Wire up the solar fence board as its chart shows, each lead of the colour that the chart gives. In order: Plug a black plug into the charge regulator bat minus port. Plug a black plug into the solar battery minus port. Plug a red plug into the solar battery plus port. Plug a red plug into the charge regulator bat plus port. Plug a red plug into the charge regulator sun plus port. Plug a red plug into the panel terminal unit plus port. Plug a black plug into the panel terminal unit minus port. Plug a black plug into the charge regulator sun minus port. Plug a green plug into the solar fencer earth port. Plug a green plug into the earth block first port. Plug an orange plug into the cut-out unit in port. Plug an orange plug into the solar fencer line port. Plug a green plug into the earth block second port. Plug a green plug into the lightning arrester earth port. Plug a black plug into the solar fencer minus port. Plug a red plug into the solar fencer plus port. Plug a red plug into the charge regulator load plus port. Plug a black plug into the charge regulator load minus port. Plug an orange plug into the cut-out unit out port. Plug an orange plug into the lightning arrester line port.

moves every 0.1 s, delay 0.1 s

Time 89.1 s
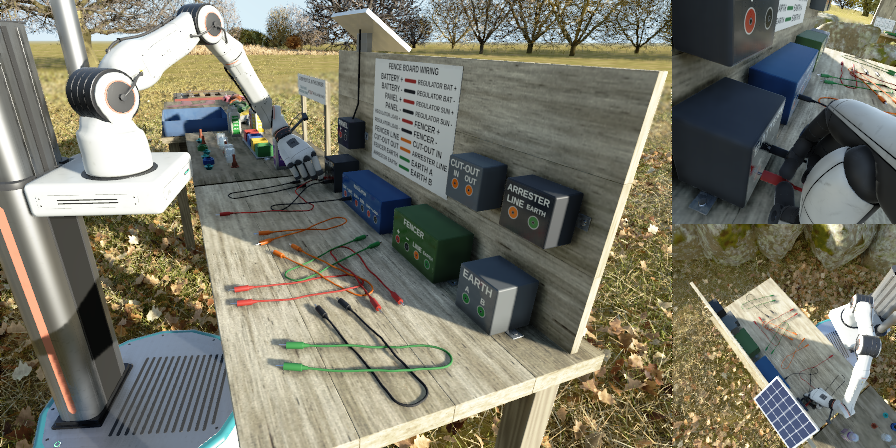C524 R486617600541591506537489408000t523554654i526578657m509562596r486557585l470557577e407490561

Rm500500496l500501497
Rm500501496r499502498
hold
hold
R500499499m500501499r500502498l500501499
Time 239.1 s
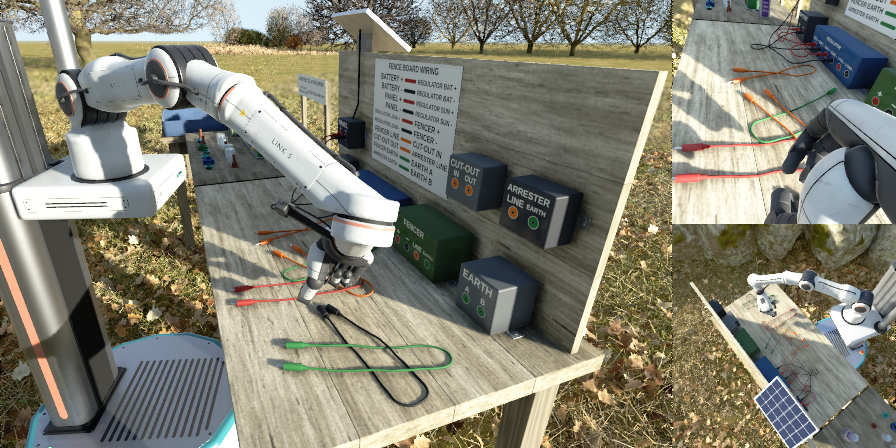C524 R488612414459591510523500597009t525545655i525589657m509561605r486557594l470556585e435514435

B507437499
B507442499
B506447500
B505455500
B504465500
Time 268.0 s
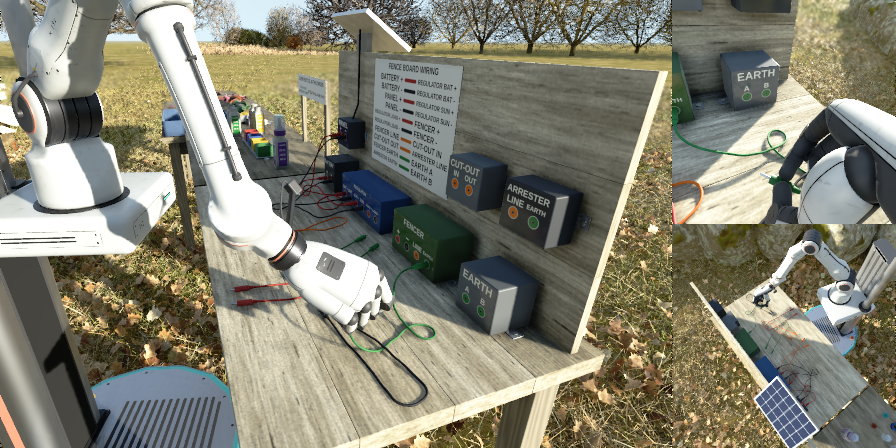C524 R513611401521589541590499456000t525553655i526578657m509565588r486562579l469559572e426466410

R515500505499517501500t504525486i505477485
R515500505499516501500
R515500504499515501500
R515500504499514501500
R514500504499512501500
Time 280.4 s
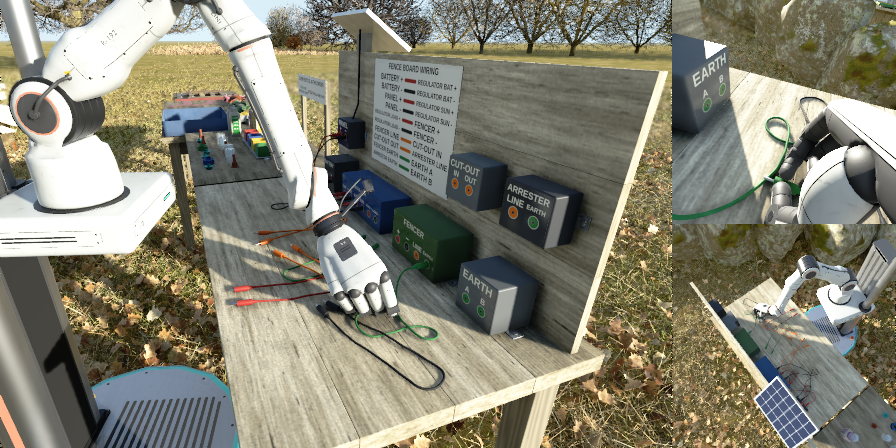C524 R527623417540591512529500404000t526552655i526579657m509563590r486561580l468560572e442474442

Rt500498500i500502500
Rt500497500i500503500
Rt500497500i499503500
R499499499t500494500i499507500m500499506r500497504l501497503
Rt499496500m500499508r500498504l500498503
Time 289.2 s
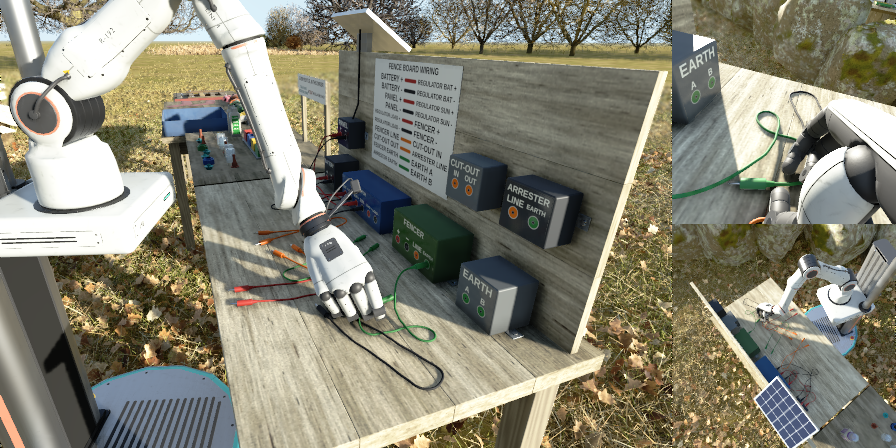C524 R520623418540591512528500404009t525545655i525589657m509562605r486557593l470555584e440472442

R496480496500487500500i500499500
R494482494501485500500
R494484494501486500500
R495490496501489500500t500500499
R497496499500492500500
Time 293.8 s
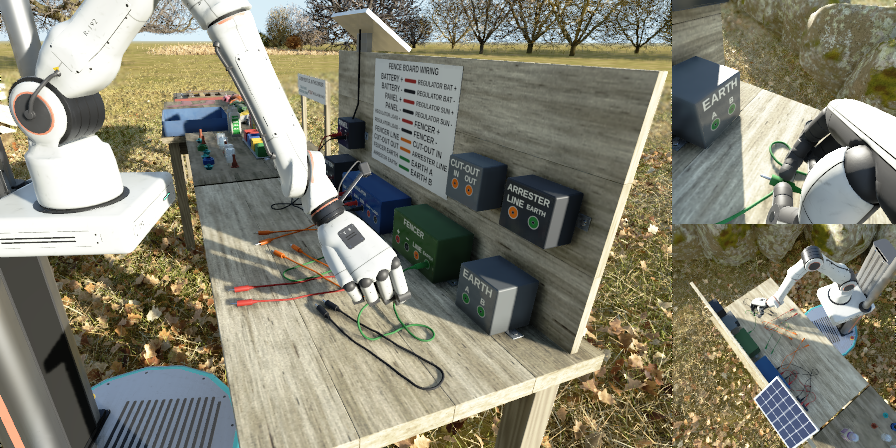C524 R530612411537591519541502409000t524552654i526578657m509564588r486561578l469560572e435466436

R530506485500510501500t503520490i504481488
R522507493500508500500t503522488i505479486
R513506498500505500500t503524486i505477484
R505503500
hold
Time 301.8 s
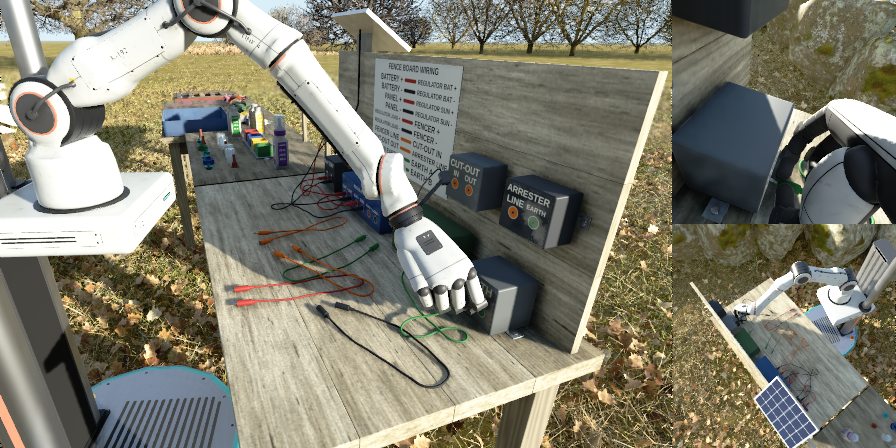C524 R561617411533593515532503405000t522552654i530577656m509564589r486561579l468559572e450486438

Rt507524488i503477484
Ri505476483
hold
R499499498i506476482
R495499497
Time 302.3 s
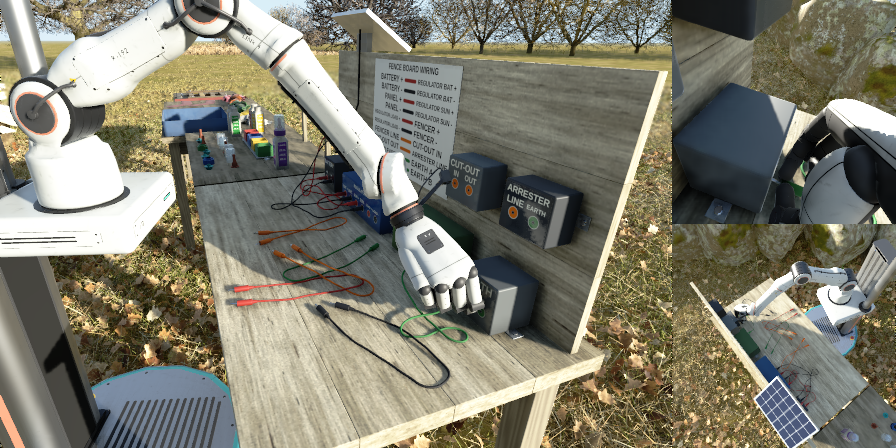C524 R561617412534593515532503405000t522553654i526578657m509564589r486561580l469559572e450486438

R494499496
hold
Rt505519490i505479485r500500499
Rt504515493i504483488m500501498r499501497l500501498
Rt503510495i503487491
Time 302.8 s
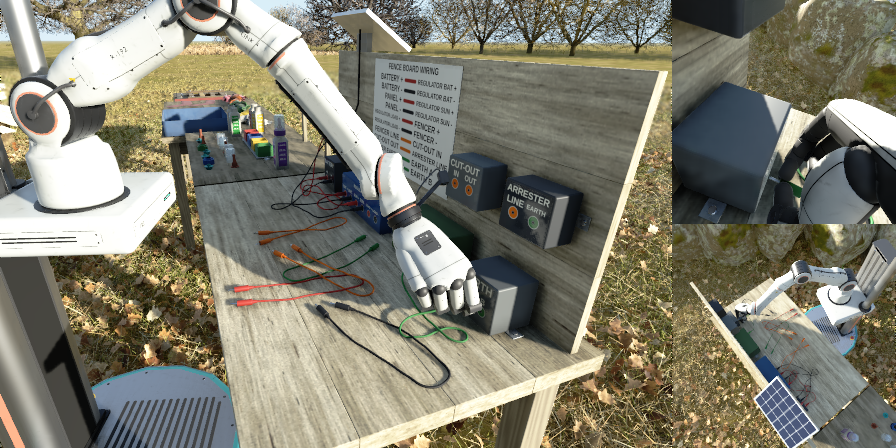C524 R560617411534593515532503405000t524553654i526577657m509564589r486561579l468559572e449485438

Rt503510496i503488492m500500499r500501499l500500499
R499497501500498501500m500499501r500500501l501499501
R501494504499496503500
R502494504499496503500
R503497503
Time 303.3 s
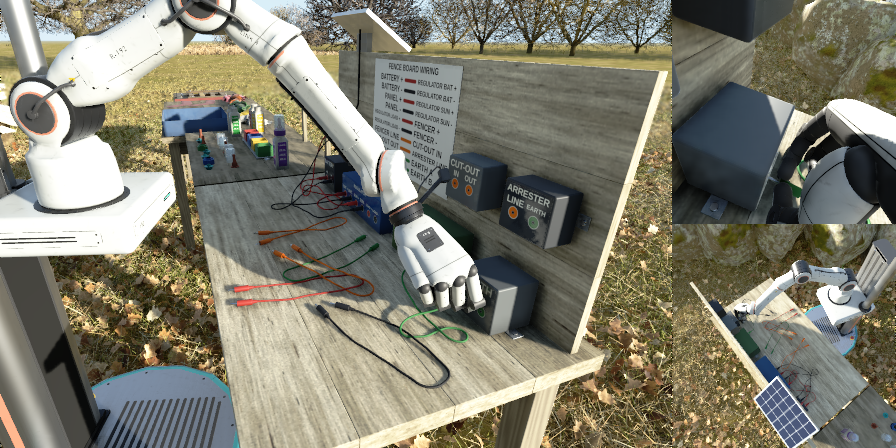C524 R560616412530594515535503406000t524552655i528577657m509564588r485562578l468559571e449485438

R504498502t503513494i502486490m500500501l501500501
R505499503t504515493i502483489
R505498503t504518491i500481487
Rt505521489i498482489
Rt507523487i503478485
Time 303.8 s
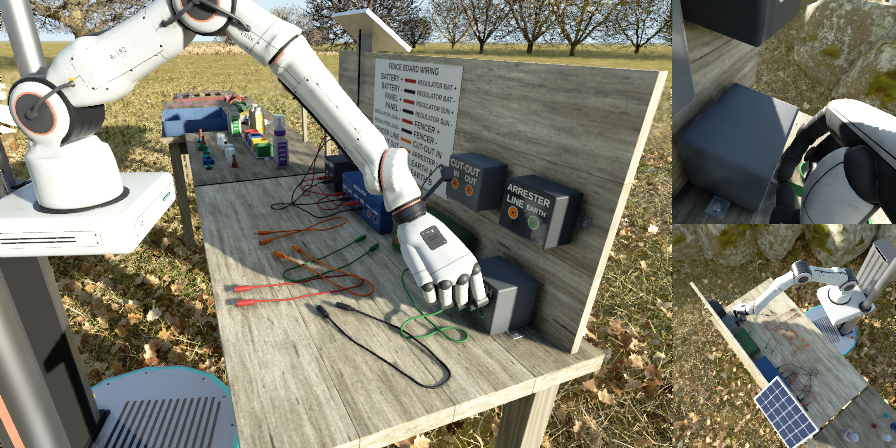C524 R561616412530594515536504407000t520552654i527577657m509564589r485562579l468559572e449485438

Rt508524487i505476483
hold
R499499501t506523488
R496499499
R495499499
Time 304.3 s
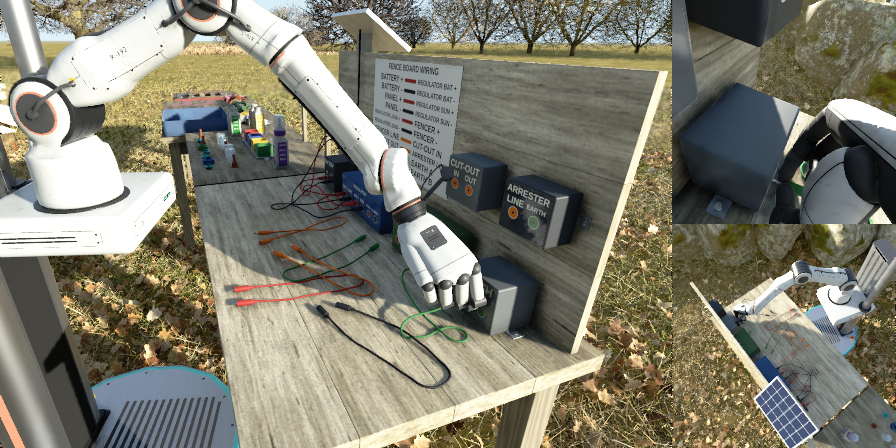C524 R561616412530594515536504407000t522553654i526577657m509564589r485562579l468559572e449485438

R496499499t505522489i505477484
Rt504518491i504481487m500501499r500500499l500501499
Rt503513494i503485490m500501497r500501498l500501498
Rt503509496i503487492m500501498l500501499
R495499498500502499500t502507497i502490493r499500500l501500500
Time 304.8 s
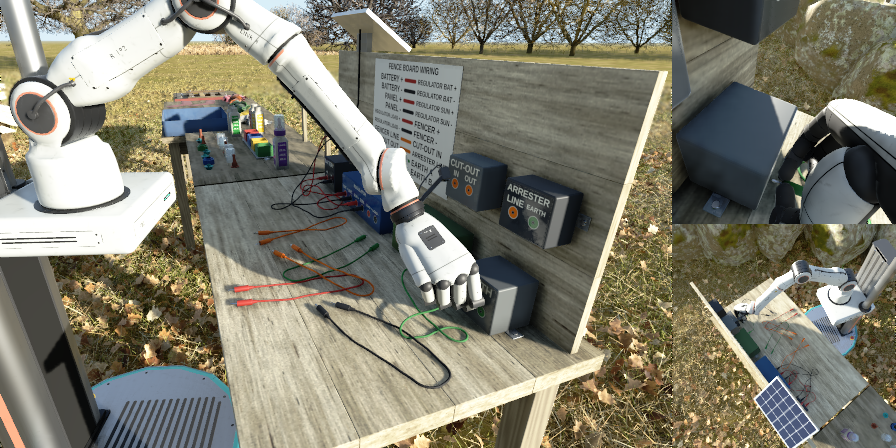C524 R560616412530594515536504407000t521553654i526577657m509565587r486562578l468560570e449485438

R488499496500504496500t501506498i501491494m500499502r500499501l501499501
R482502500500505494500t501505498i500493495
R478508508500505493500t501505499i501493496l501499501
R481512510500504494500t501505498i502492495
R489514505i501494496
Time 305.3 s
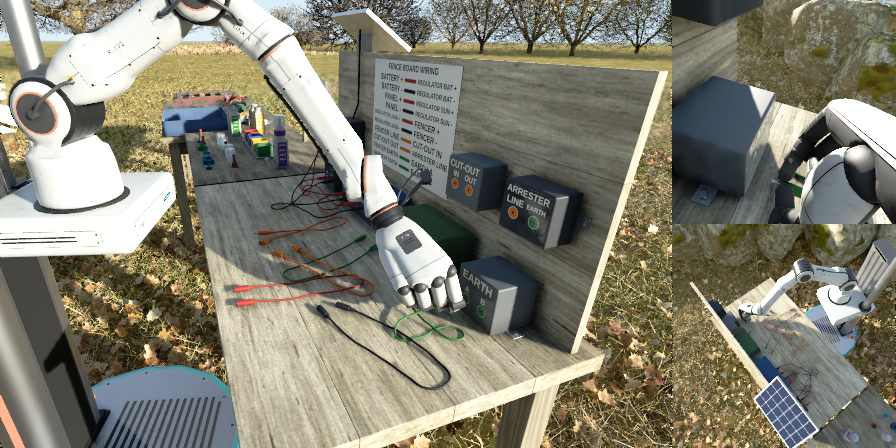C524 R553618413539591513529501404000t522552655i526577657m509564588r486561579l468559571e447481439

R495512500500501500500t501504499i501495497
R498508499
R499504499
R499503500l501500501
Rm500500501r500500501
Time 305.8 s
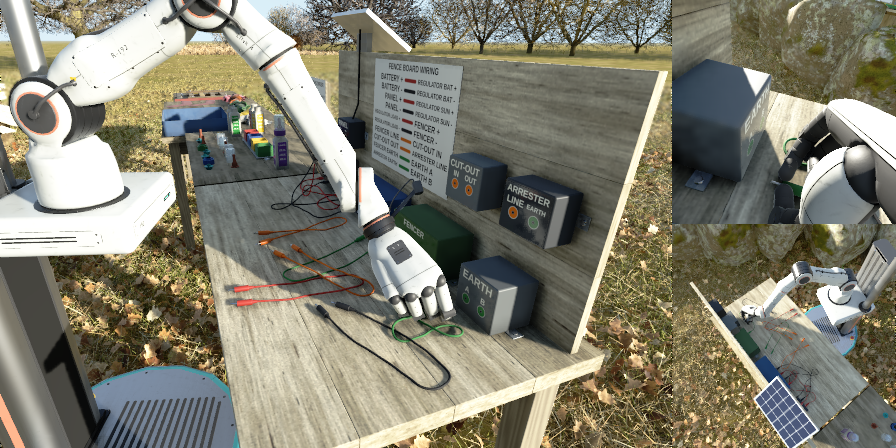C524 R551623414540591512528500404000t522551655i526577657m509564588r486561579l468559571e449484440

Rt501504498
Ri501496497
hold
hold
Rt500502499i500498499
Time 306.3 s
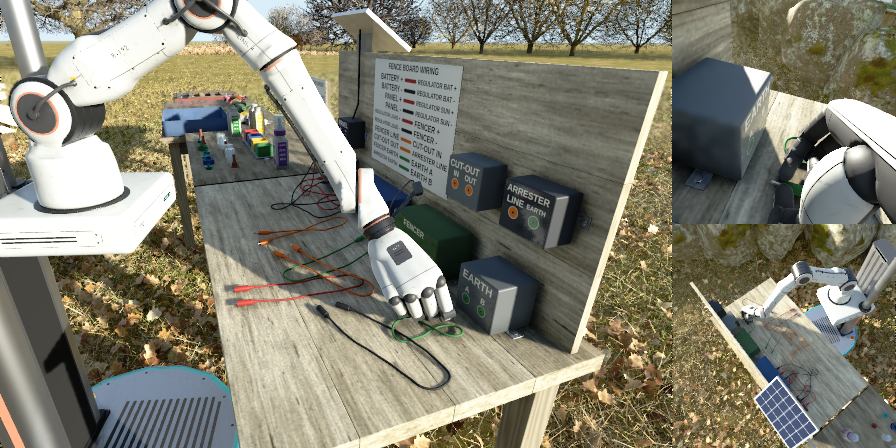C524 R551623414540591512528500404000t523551655i527578656m509564589r486561580l469559572e449484440

Rt500499500i500499500
Ri500501500
Rt500498500i500502500
Rt500498500i500503500
Rt500497500i500503500
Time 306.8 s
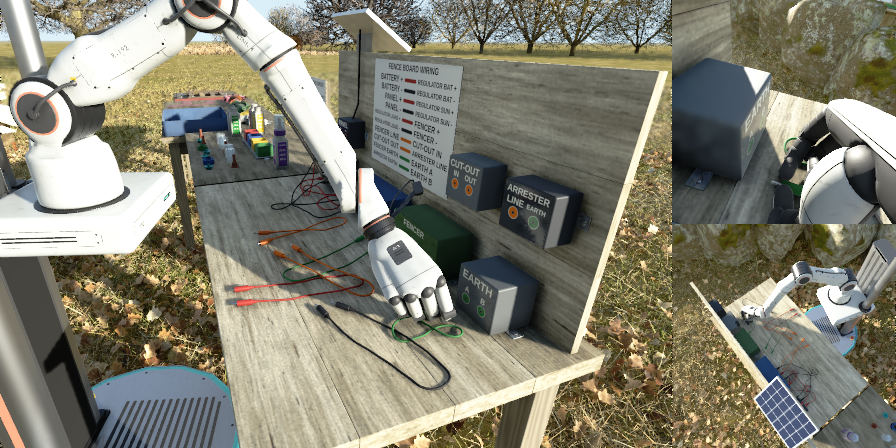C524 R551623414540591512528500404001t522550655i527579657m509564589r486561580l469559572e449484440

Rt501494500i499508500m500498506r500497504l501498504
Rt501496500m500499508r500498504
Rt501498500m500500508r500497509l501498508
Rt501500500i499502500m500500509l501499506
Rm500499507r500500505
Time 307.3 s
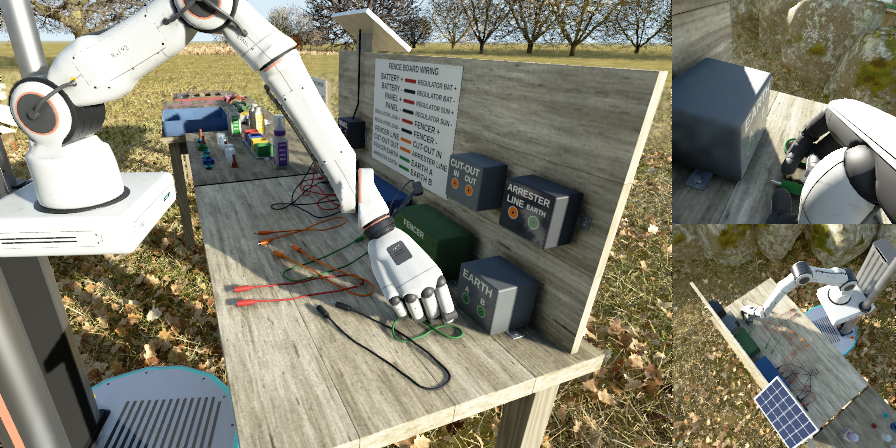C524 R551623414540591512528500404009t523545655i526588657m509563598r486558587l469556579e449484440

Rm500500503r500500503l500500502
Rm499500503r500500503l500500503
hold
Rr500499502
Rm500500501l501499501
R497499498
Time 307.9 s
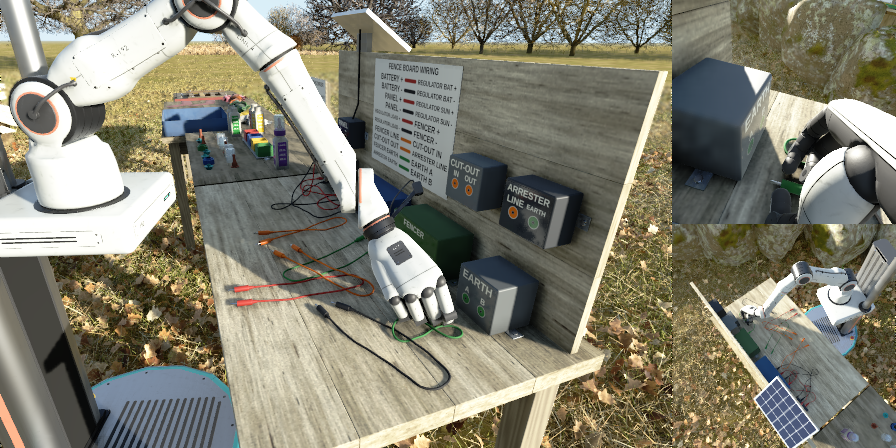C524 R551623414540591512528500404009t524545655i525589657m508562605r486558593l469556584e449484440

R492499497r500500501
R489500496
R488501496
R491502497
R495502499
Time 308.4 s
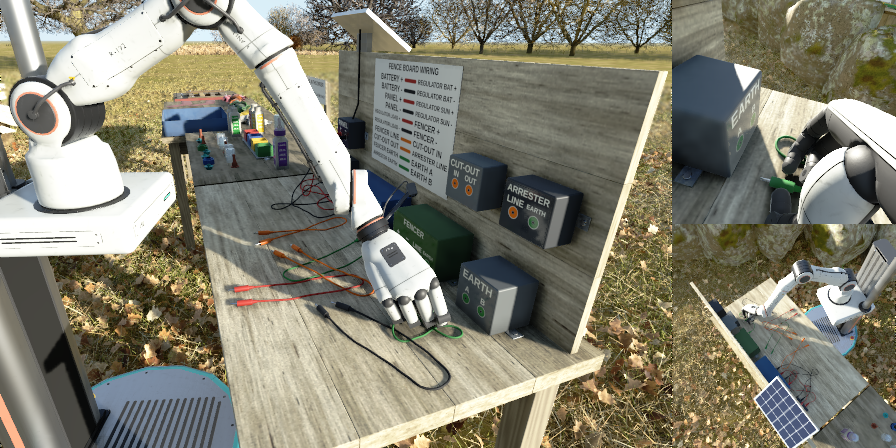C524 R548623412540591512528500404009t524545655i525589657m509562605r486557594l470555585e448483439

R498502500
R499502500
Ri500499500
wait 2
R500500500t500501501
R501500501
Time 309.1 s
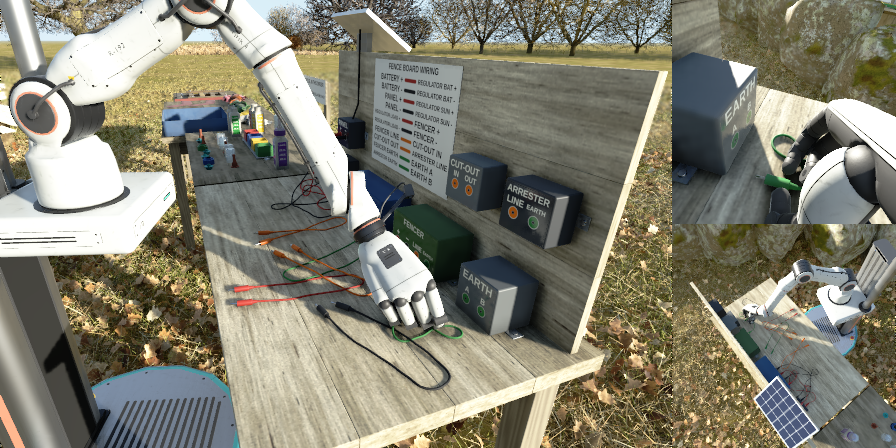C524 R547624412540591512528500404009t524545654i525588656m509562605r486557594l470555585e448483439

R502501501
R502502501
hold
Ri499500501
Rt499498501
hold
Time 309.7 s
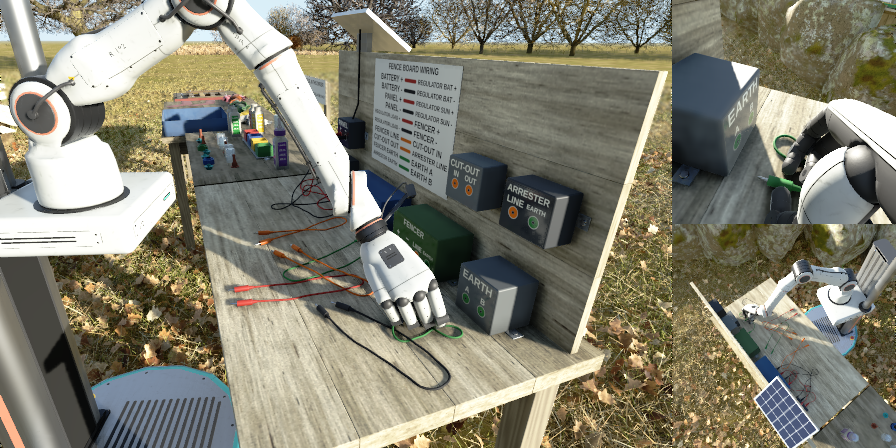C524 R548624412540591512528500404007t524546654i525587656m509562605r486557594l470555585e448483439

Rt500501500i500497500
Rt500504500i501495500
hold
Rt500504500i501495500
Ri500495500
Rt499502500
Rt499498500i499500500
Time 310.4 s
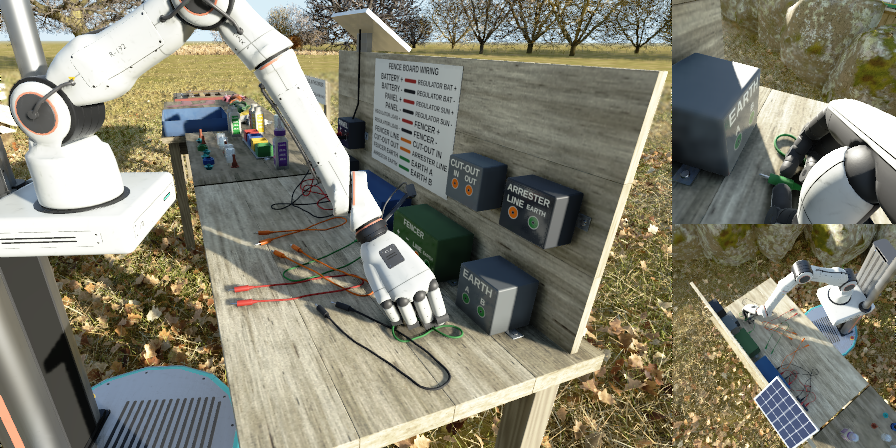C524 R548624412540591512528500404000t525550654i526581656m509562605r486557594l470555585e448483439

Rt500500499i500499499m500500499r500500499l500500499
Rt500503499i501497498m500500496r500500496l501501497
Rt500505499i501495498m500500495l501501496
Rm500500495r500500496l501501496
Rt500505499m500500495r500500496l501501496
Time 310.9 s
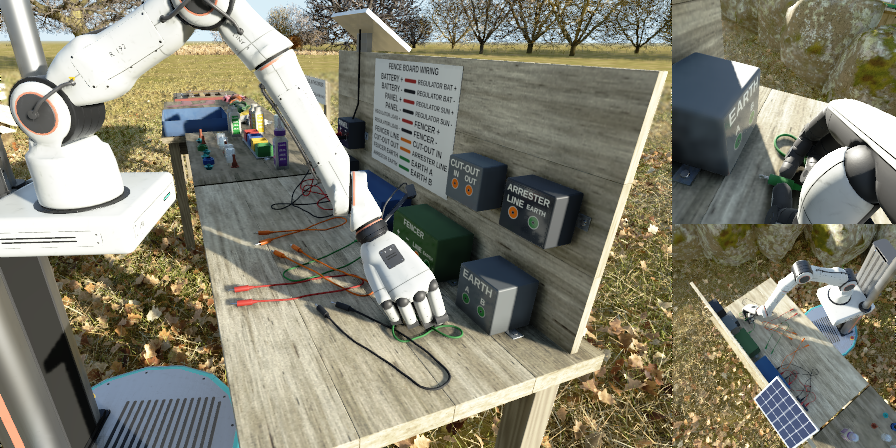C524 R548624412540591512528500404000t525551654i526579656m509562601r486557590l470556581e448483439

Ri501496498m500500496r500500496
Rm500500496r500501496l500501497
Ri501495498m500500496r499501496l500500497
Rt500508497i501493497m500500496r499501496l500501497
R499499500t501515493i502486493m500501497r499501498l500501498
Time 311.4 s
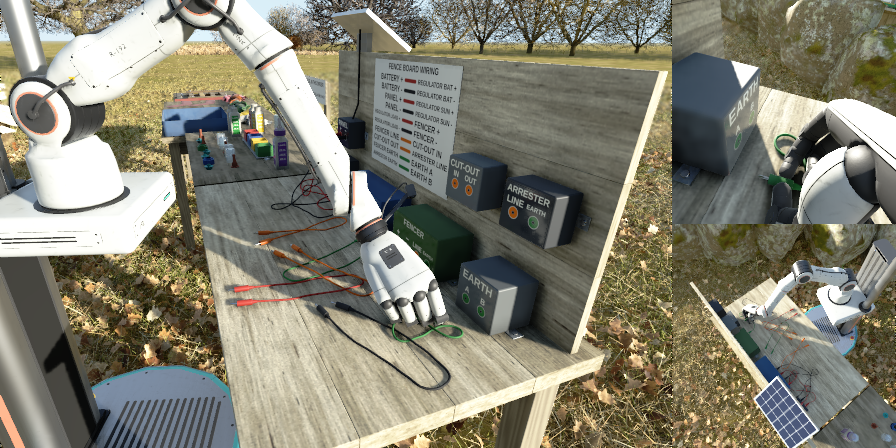C524 R548624412540591512528500404000t525551654i527579656m509562594r486558584l470557576e448483439

R499497500t503524488i504479487r500502498l500501498
R499494500t503522489i504480488m500501498r500502498l500501498
R498489499t502518491i503483491m500501497r500501497l500501497
R494482493501500501500t502514494i503487494m500501496r500501496l500501497
R489479487502500502500t501511495i501490495m500501497r499501497l500501498
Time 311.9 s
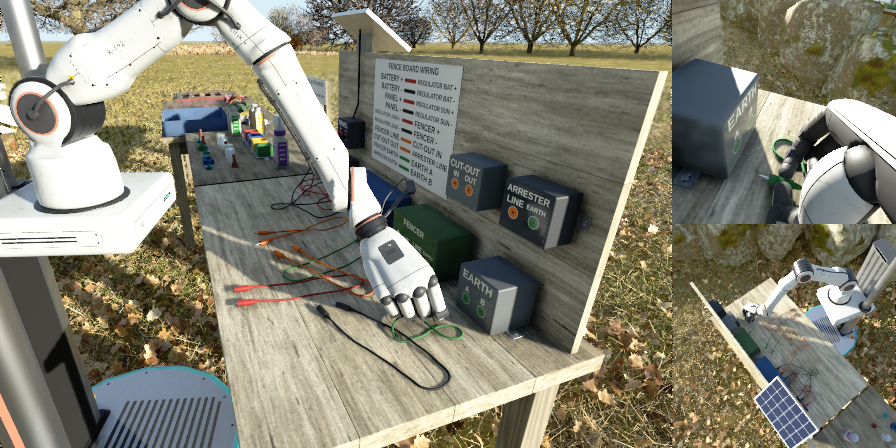C524 R547621412540591512528500404000t525552654i529578656m509564590r486559580l469559572e447481439

R488485484502500502500t502512494i499489494r499502499
R490494485501500502500t502511494i500490494m500500501l500500501
R494499491i501490495
hold
hold
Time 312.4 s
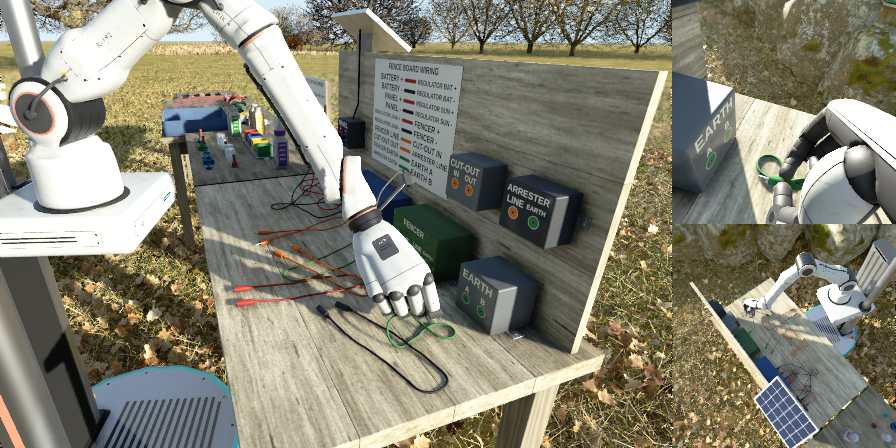C524 R542616405537592514528503404000t525552654i526578656m509564589r485561579l468560572e443475435

hold
hold
R506500502
R513500505501501499500
R515500506
R515500505
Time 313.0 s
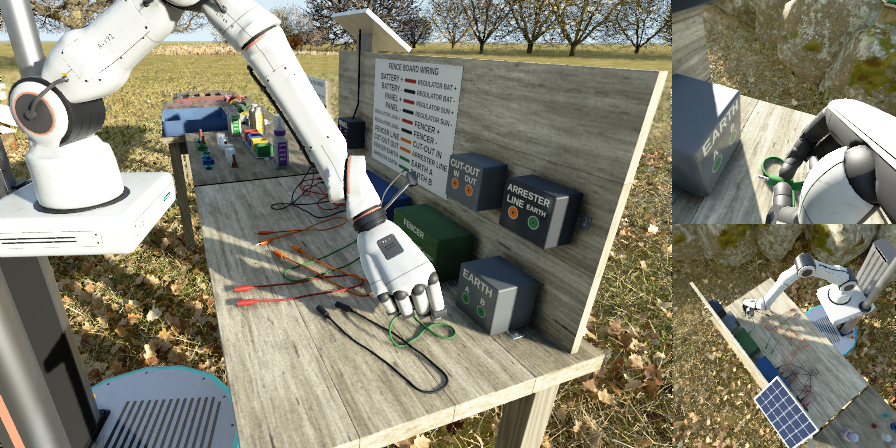C524 R545616406538591514527504404000t525552654i526578656m509564589r485561579l468560572e444477436

R516500505
R518499507
R515499506
R511498505
R506499503
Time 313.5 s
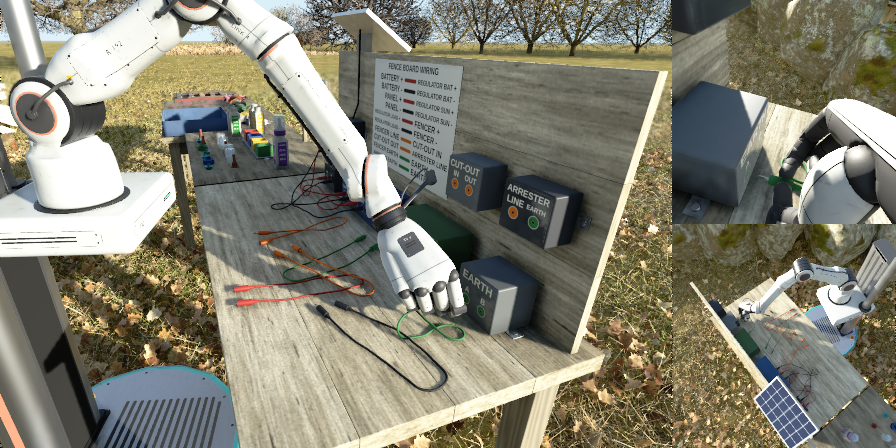C524 R555616410538591514527504404000t525552654i526578656m509564589r485561579l468560572e447482438

R505498502
R504499501
R503499501
R502499501
hold
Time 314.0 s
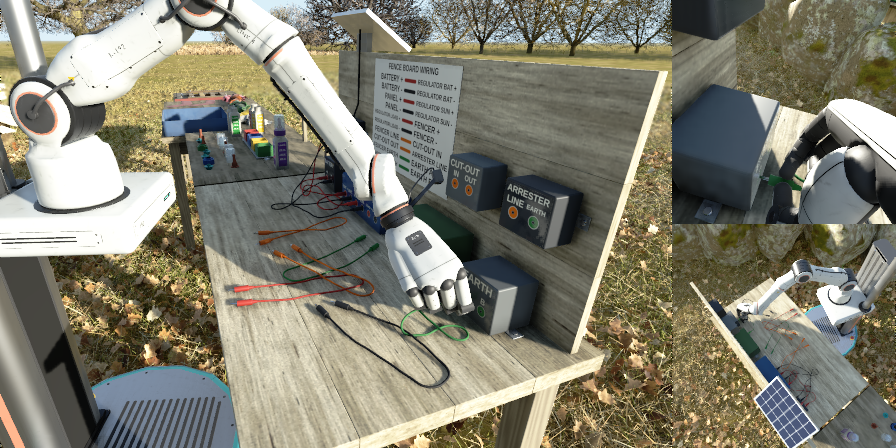C524 R558616411538591514527504404000t524552654i526578656m509564589r485561579l468560572e448483438

Rt503514493i503488493
Rt503517492i503486492
Rt504520489i504482489
R500499501499500501500t504523488i503480488
R500499501498500503500t505525486i505478487
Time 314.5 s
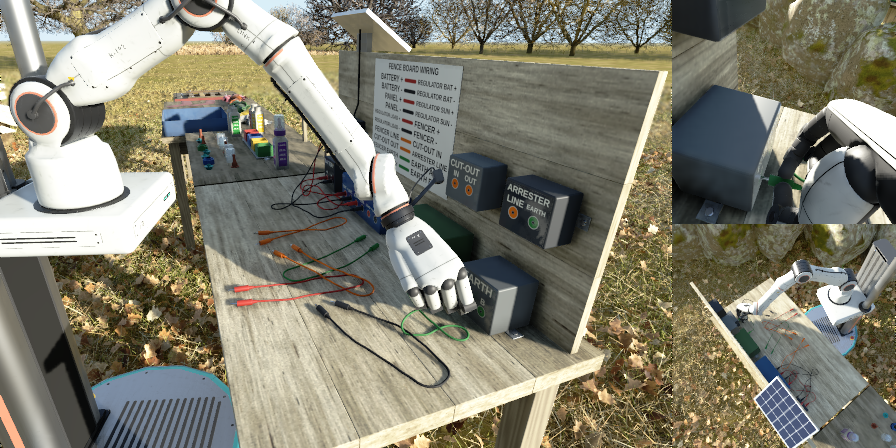C524 R558616411538591514527504404000t524552654i527578656m509564589r485561579l468560572e449484438

R501499501i505479487
R502499502
R503499503
R504499504
R506499504
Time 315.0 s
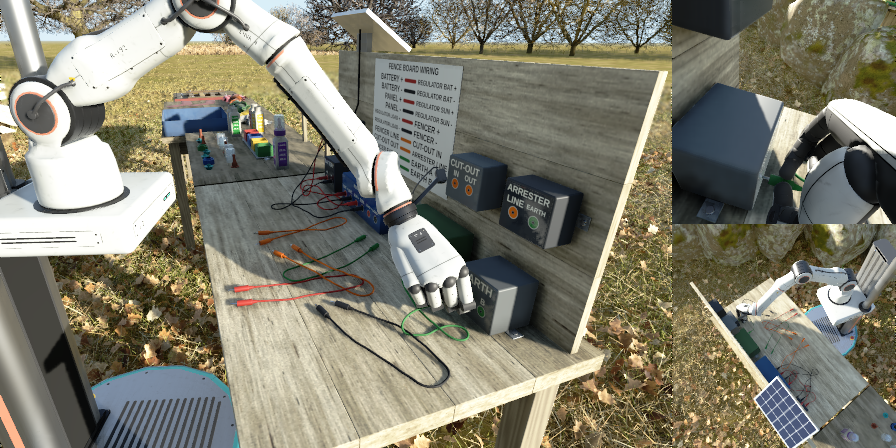C524 R558616411536593513527503404000t524553654i526578656m509564589r485561579l468560572e449484439

R506499503
R505498503
hold
hold
R505499503
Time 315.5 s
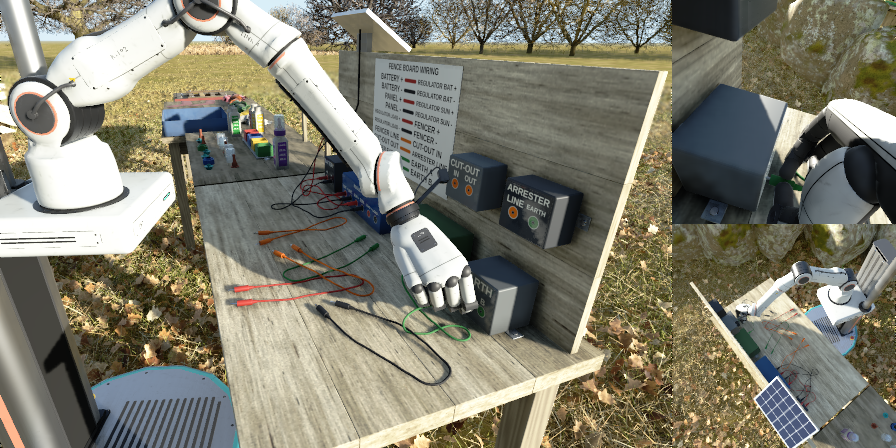C524 R559616412536593513527503404000t524553654i526578656m509564589r485561579l468560572e450485439

R506498502
R506498503
R507498503
R507498504t505524487i505478486
R507498504
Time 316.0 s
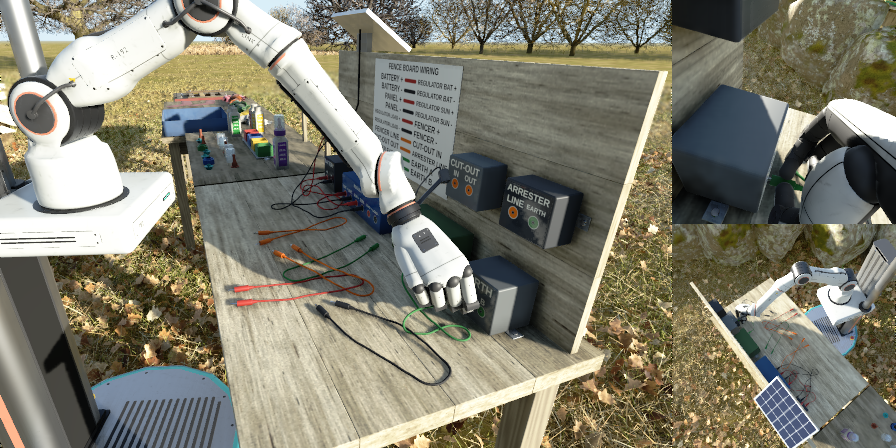C524 R560616412536593513527503404000t522553654i526578656m509564589r485561579l468560572e450486439

R507497505
R507496506
R507498505
R508501503
hold
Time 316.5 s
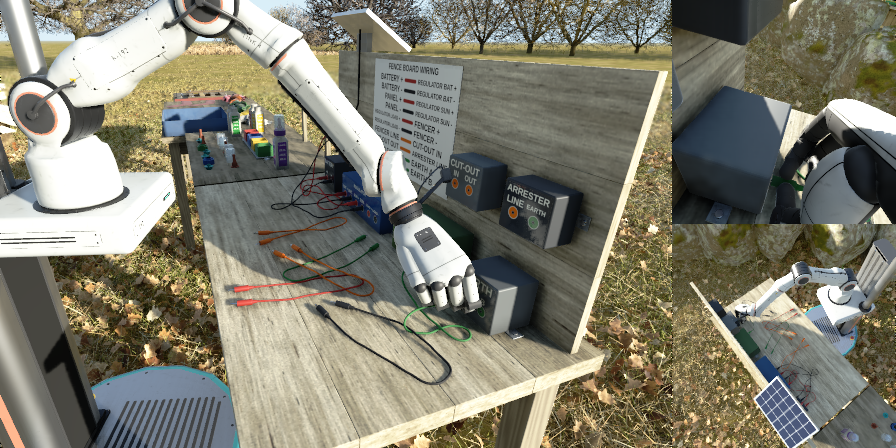C524 R561616412536593513527503404000t521553654i526578656m509564589r485561579l468560572e450486440

R504498503
hold
hold
R502499502
R501499502
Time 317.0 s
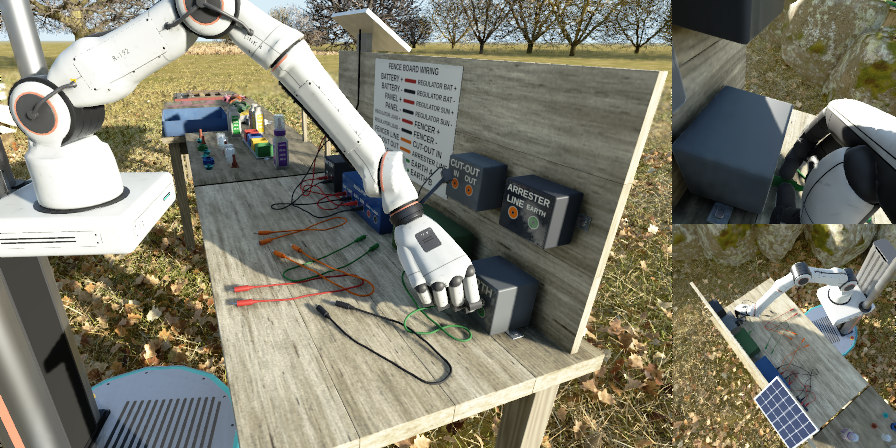C524 R561617412536593513527503404000t521553654i526578656m509564589r485561579l468560572e450487440

R499499501
R497499500
R497499500
Rt505522488i504479487
Rt505518491i504483490m500500499r500501499l501500499
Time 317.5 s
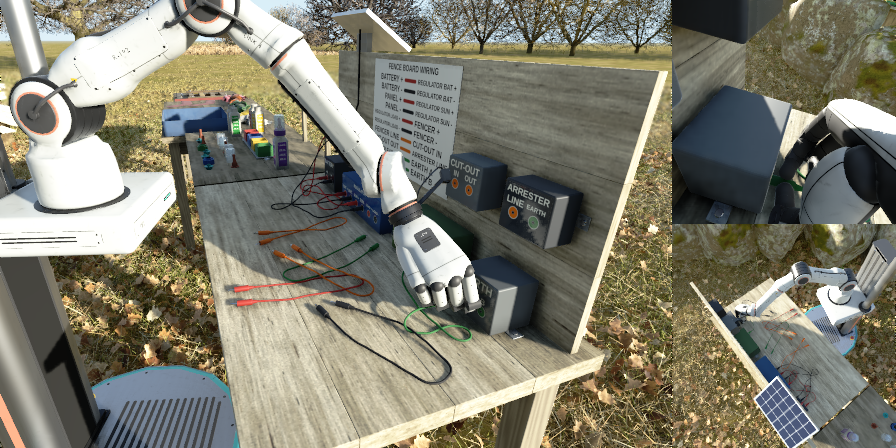C524 R561616412536592513527503404000t522553654i526578656m509564589r485561579l468560572e450486440

R498499500t504513493i503487492m500501498r500502498
Rt503515492i503485491r500501499
R501499501t504518491i504483490m500500501l501500500
R504499502t503515492i502485491m500499501
R504499502t504518491i504483490r500500501l501500501
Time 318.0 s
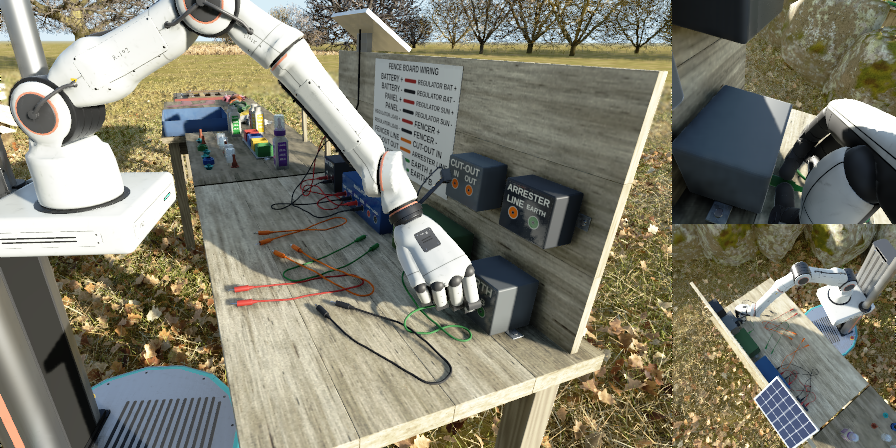C524 R561616412535593513527503404000t522553654i526578656m509565588r486562578l468560571e450486440

Rt504520489i504481488
Rt505522488i505479486m500500501
Rt506523487i505478485
Rt504518491i504483490
R502499501t501506497i501494497m500500499
R501499501t500499500i500501500
R500499501t500498500
Rt501498500i500502500
